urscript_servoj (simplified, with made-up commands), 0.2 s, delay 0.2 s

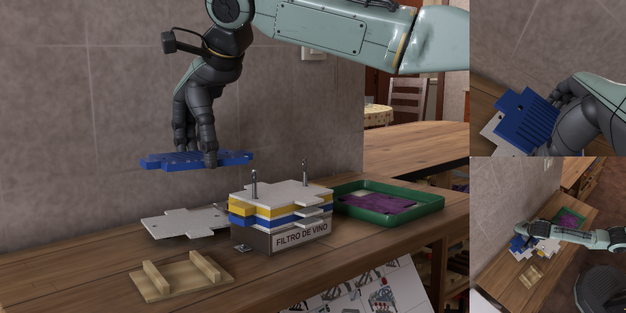R joints -56 30 76 -26 -79 43, 525 519 145, 0 0 -100, 98 19 0, 94, tips 20 -2 149, 27 112 150, 5 112 150, -16 111 146. Torso joints 749. Camera -241 657 286, 95 -25 -19, -26 -96 -3
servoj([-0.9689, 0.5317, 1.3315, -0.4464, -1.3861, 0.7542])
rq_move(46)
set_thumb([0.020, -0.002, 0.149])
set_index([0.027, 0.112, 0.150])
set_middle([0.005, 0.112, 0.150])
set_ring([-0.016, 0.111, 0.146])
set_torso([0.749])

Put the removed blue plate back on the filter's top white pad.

servoj([-0.9176, 0.3329, 1.7243, -0.3494, -1.5073, 0.5294])
rq_move(79)
set_thumb([0.019, 0.023, 0.150])
set_index([0.027, 0.097, 0.151])
set_middle([0.005, 0.105, 0.150])
set_ring([-0.016, 0.107, 0.146])
